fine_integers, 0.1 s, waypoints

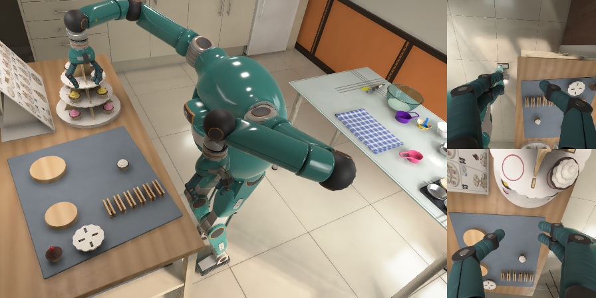R 480 -293 238, 0 -1 -100, -97 -22 0, 55, tips 0 -37 145, 12 36 147, -12 35 147. L 294 381 284, 0 1 -100, 100 1 0, 60, tips 0 39 145, 12 -38 147, -12 -38 146. Base. Camera 599 854 981, -41 -60 -69, -88 46 13
48029,-29319,23762,24550,-19571,105,5531,0,-3683,14549,1152,3569,14653,-1151,3549,14654,29420,38088,28361,-22070,-22287,-157,5954,0,3873,14534,1152,-3817,14686,-1152,-3764,14631,0,0,0

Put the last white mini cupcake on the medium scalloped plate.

47578,-26338,21945,23725,-20632,12,5570,0,-3626,14554,1152,3646,14656,-1152,3554,14660,29382,38035,28456,-22072,-22288,-155,5951,0,3936,14532,1152,-3765,14662,-1151,-3808,14678,-1,-3,-1
